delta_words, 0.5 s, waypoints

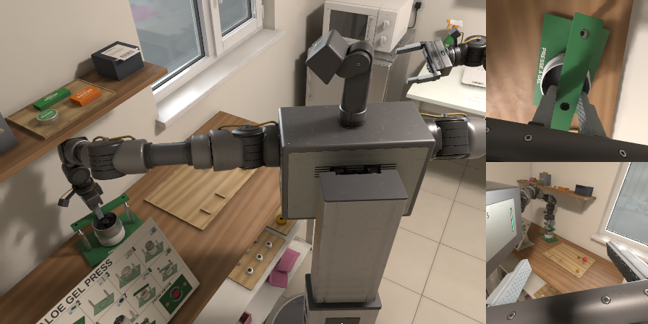R 471 599 1089, -99 15 -2, -8 -38 92, 110. L -595 999 889, 1 100 0, -66 0 75, 30. Base. Camera 1156, -5 66 75, 100 7 0

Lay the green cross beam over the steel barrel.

R right 1 L left 2 down 1 near 1 tipaway 0 close 30 B500500499
